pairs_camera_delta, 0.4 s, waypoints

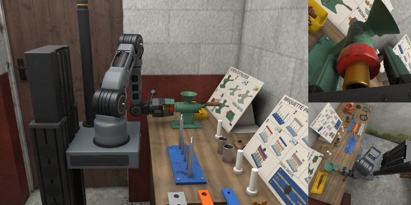R 93 27 1350, 100 -2 5, 3 -69 -73, 73. Base. Camera 1366, 1 -95 -32

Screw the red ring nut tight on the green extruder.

position x=-1 y=+0 z=+0 rotation rx=-43.5 ry=+0.6 rz=-2.7 | base forward=+0 left=+0 turn_left=+0.1
